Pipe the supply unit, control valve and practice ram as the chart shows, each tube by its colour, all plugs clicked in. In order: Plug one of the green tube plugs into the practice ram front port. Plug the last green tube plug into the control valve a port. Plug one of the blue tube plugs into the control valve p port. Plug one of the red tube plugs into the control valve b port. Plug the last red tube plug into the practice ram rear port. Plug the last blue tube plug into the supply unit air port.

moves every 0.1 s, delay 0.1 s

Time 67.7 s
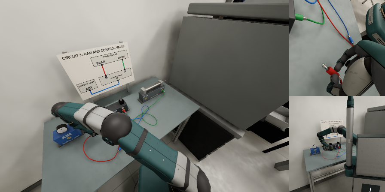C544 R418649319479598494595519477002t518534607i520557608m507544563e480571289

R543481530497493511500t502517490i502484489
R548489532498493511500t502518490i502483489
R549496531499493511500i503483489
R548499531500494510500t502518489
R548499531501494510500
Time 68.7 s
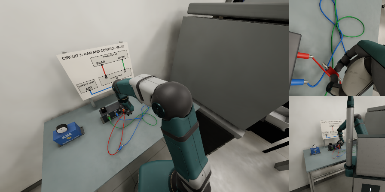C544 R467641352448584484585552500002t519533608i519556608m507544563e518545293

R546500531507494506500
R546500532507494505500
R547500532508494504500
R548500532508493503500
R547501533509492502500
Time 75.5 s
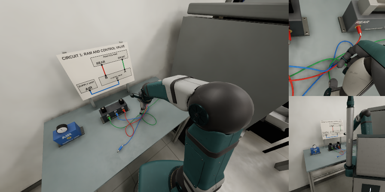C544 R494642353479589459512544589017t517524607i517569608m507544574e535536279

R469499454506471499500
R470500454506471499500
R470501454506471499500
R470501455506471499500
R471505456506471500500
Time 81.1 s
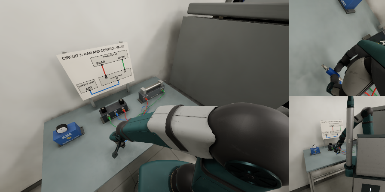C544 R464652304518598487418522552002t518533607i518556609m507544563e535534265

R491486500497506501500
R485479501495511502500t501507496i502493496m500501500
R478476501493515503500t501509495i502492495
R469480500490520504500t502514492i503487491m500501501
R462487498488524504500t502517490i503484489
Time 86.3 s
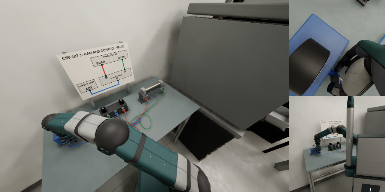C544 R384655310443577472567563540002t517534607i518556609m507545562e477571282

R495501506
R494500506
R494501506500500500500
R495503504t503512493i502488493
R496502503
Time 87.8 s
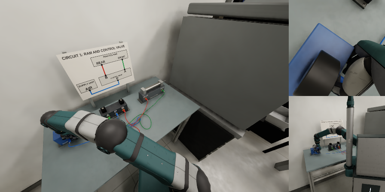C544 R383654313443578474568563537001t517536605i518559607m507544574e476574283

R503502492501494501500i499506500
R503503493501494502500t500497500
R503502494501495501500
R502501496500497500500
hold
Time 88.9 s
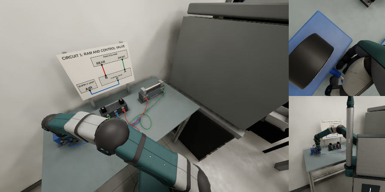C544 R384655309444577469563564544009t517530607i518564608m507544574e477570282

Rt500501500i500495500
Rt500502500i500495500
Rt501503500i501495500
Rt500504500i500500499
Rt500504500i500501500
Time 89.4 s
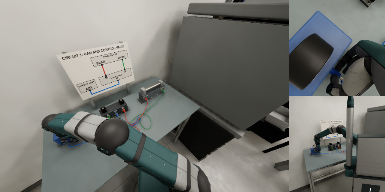C544 R384655309444577469563564544003t517533607i518557608m507544574e477570282

Rt501503498i501495498m500500499
Rt501509494i502488494m500500497
Rt502514491i503483490
Rm500500497
Rt502516491i504483490m500500497
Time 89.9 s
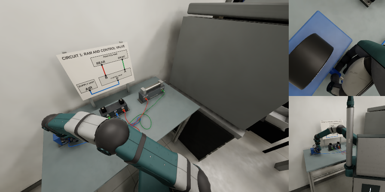C544 R384655309444577469563564544001t518535606i519557608m507544572e477570282

Rm500500497
Ri503483489m500500497
Rm500500497
R499500501500503500500
R497499502499506498500m500500497
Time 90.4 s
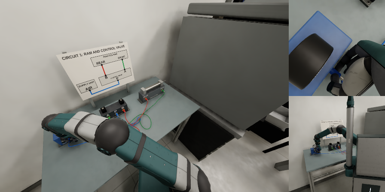C544 R384655309444577470563564544001t518535606i519556609m507544567e477570282

R496499503499507498500
R495499504499506498500m500500497
R495499505
R495499506
R494499507
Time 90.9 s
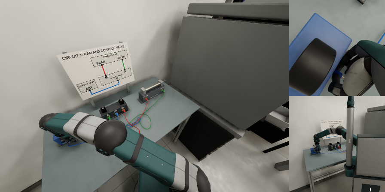C544 R383655310444578474569562537000t516536605i518557609m507544563e475573282

R494499508
R494499508
R494499507
R494499507
hold
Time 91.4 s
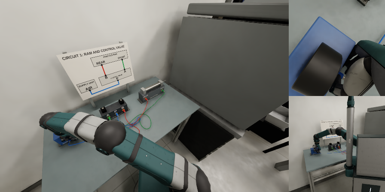C544 R381655312444578474569562537000t514536605i518557609m507544563e474575284

hold
R498499502t505512493i503485490m500501499
R500500499500500500500t502505498i501493497m500501500
R501500499t500499500i500501500m500499500
R501499499t499497501i499503500m500499501
R504496500t499495501i499505500
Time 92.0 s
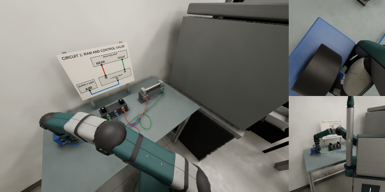C544 R382655311443578474569562537001t514535606i518557609m507545563e475574283

R508491499t500489501i499512499m500500504
R514483494t502491500m500500506
R517478487500499501500t503496500i500506499m500499507
R519471478501497502500m499500506
R519466471501496503500m499500505
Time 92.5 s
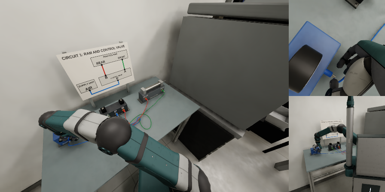C544 R387649308443578474568563537017t515525606i517569608m507543569e480566281

R518463468501495505500
R516462467502495506500
R514462467502494507500
R513463468502494507500
R512467472501495506500
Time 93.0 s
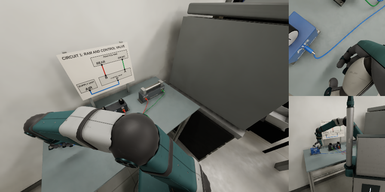C544 R396629292437572471558568545015t517526607i518569608m506543574e497548271

R509472476501496505500
R507479481501497504500
R505485486500498503500
R503490491500498501500
R501494494
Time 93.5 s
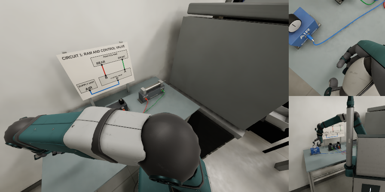C544 R400616281433567468548572550015t517526607i518569608m506543574e509541265

R500497497500499501500
hold
R501500500500500500500
hold
hold
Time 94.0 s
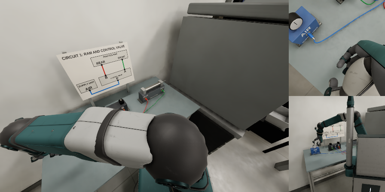C544 R401614279433566467547573551015t517526607i518569608m506543574e510541265

hold
hold
hold
hold
hold
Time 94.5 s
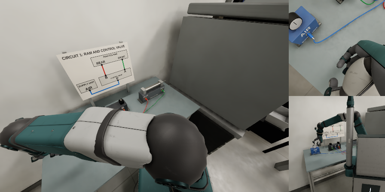C544 R401614279433566467547572551015t517526607i518569608m506543574e510541265

hold
hold
hold
hold
hold
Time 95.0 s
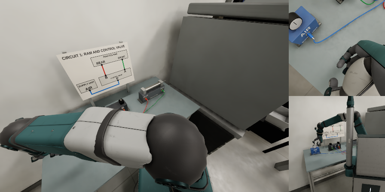C544 R401614279433566467547572551015t517526607i518569608m506543574e510541265

done
